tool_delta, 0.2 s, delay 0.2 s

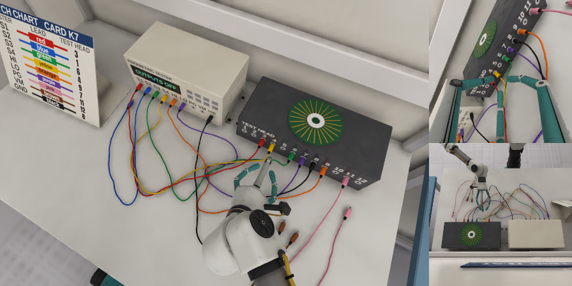R 140 631 242, 40 54 74, -25 84 -47, 35, tips 0 -24 200, 21 12 200, -21 11 200. Base. Camera 724, 0 89 45, 100 0 0

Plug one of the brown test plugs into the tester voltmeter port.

R575546429490498500499i499500500m500500500 B500500500
